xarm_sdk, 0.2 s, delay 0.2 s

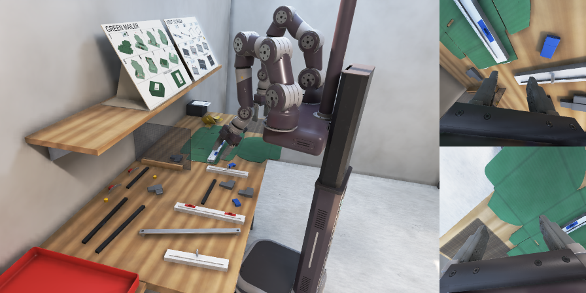R 294 -200 149, 0 0 -100, 19 98 0, 94. L 334 153 73, 41 24 -88, -87 39 -30, 54. Base. Camera -257 1183 681, 45 -78 -44, -86 -51 4
right.set_servo_cartesian([294.2, -199.9, 149.4, 180.0, 0.0, 169.0])
right.set_gripper_position(850)
left.set_servo_cartesian([334.1, 153.1, 73.0, -161.1, 21.5, -106.8])
left.set_gripper_position(487)
base.move(0.0, 0.0, 0.0)

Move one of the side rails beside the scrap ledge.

right.set_servo_cartesian([294.1, -199.9, 149.5, 180.0, 0.0, 169.0])
left.set_servo_cartesian([303.0, 193.8, 72.1, -161.5, 9.9, -79.3])
